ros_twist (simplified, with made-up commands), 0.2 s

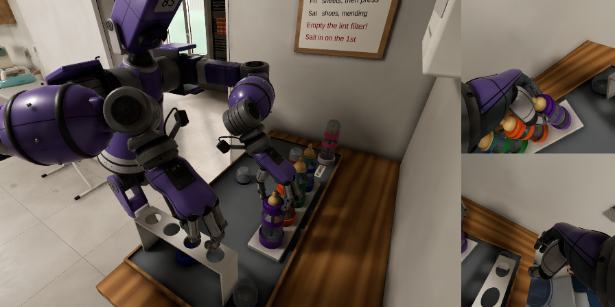R 527 -316 1142, 1 0 -100, 99 -17 0, 42, tips 15 18 124, 24 75 125, 7 75 125, -10 40 66. L 570 -86 1049, 1 1 -100, -100 3 -1, 44, tips 15 -17 124, 24 -76 125, 6 -76 125, -10 -43 56. Base. Camera 733 -527 1477, -47 71 -53, 84 54 -2

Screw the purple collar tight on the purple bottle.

right_twist: {linear: {x: 0.000, y: 0.000, z: 0.000}, angular: {x: 0.00, y: 0.00, z: 0.00}}
right_gripper: {position: 0.042}
right_thumb: {thumb_x: 0.000, thumb_y: 0.000, thumb_z: 0.000}
right_index: {index_x: 0.000, index_y: 0.000, index_z: 0.000}
right_middle: {middle_x: 0.000, middle_y: 0.000, middle_z: 0.000}
right_ring: {ring_x: 0.000, ring_y: 0.000, ring_z: 0.000}
left_twist: {linear: {x: 0.000, y: 0.000, z: 0.000}, angular: {x: -0.01, y: 0.04, z: -1.79}}
left_gripper: {position: 0.029}
left_thumb: {thumb_x: 0.000, thumb_y: 0.000, thumb_z: 0.000}
left_index: {index_x: 0.000, index_y: 0.000, index_z: 0.000}
left_middle: {middle_x: 0.000, middle_y: 0.000, middle_z: 0.000}
left_ring: {ring_x: 0.000, ring_y: 0.000, ring_z: 0.000}
cmd_vel: {linear: {x: 0.000, y: 0.000}, angular: {z: 0.00}}
